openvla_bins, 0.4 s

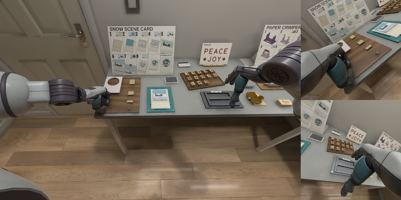R 362 -39 550, 0 63 77, 29 -74 61, 119, tips 21 -14 152, 30 130 154, 6 130 155. L -243 34 668, 11 66 75, -21 75 -63, 4, tips 24 -41 133, 27 -75 135, 9 -55 92. Base. Head 17 51. Camera 557, 0 -64 -77

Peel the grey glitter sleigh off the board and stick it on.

128 128 128 128 128 128 255 128 128 128 128 128 128 128 128 128 135 132 133 128 131 131 8 128 128 128 128 128 128 128 128 128 128 128 128 128 128
